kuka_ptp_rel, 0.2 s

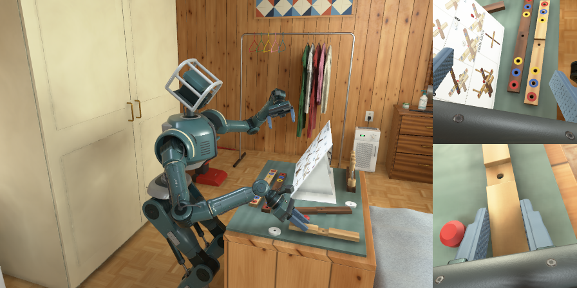R joints 38 47 -29 100 -148 62 31, 628 -325 881, 81 0 -58, 0 -100 0, 35. L joints 62 58 -19 105 -64 87 -49, 436 217 1117, 25 -80 -54, -93 -4 -36, 110. Torso joints 296. Base. Camera 701 -1434 1544, -33 89 -31, 94 35 -1

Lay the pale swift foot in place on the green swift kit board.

R: PTP_REL {A1 2.04, A2 0.42, A3 0.17, A4 -0.41, A5 3.06, A6 0.87, A7 -2.44}
R: GRIP(0.1)
L: PTP_REL {A1 0.06, A2 -0.06, A3 -0.06, A4 -0.03, A5 -0.05, A6 0.01, A7 0.02}
